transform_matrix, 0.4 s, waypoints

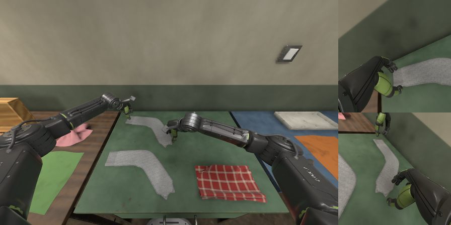R 498 -10 898, -5 11 -99, 92 39 0, 48, tips 15 15 124, 24 78 126, 7 78 125, -10 40 66, -21 39 59. L 673 265 900, 2 -12 -99, -99 -15 0, 48, tips 15 -15 124, 24 -78 125, 6 -78 125, -10 -40 66, -21 -39 59. Base. Head 0 41. Camera 109 1 1412, 75 0 -66, 0 -100 0
right matrix: -0.385 0.921 -0.053 0.498 0.914 0.389 0.114 -0.010 0.126 -0.005 -0.992 0.898; gripper: 0.048; thumb: 0.015 0.015 0.124; index: 0.024 0.078 0.126; middle: 0.007 0.078 0.125; ring: -0.010 0.040 0.066; little: -0.021 0.039 0.059
left matrix: 0.147 -0.989 0.015 0.673 -0.981 -0.148 -0.124 0.265 0.125 0.003 -0.992 0.900; gripper: 0.048; thumb: 0.015 -0.015 0.124; index: 0.024 -0.078 0.125; middle: 0.006 -0.078 0.125; ring: -0.010 -0.040 0.066; little: -0.021 -0.039 0.059
base: 0.000 0.000 0.000
head: 0.000 0.715

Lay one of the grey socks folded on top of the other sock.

right matrix: -0.437 0.898 -0.047 0.506 0.895 0.440 0.077 0.009 0.090 -0.008 -0.996 0.886; thumb: 0.015 0.015 0.125; ring: -0.010 0.040 0.065
left matrix: 0.234 -0.972 0.030 0.709 -0.968 -0.236 -0.081 0.292 0.086 -0.010 -0.996 0.889; ring: -0.010 -0.040 0.065; little: -0.021 -0.040 0.059
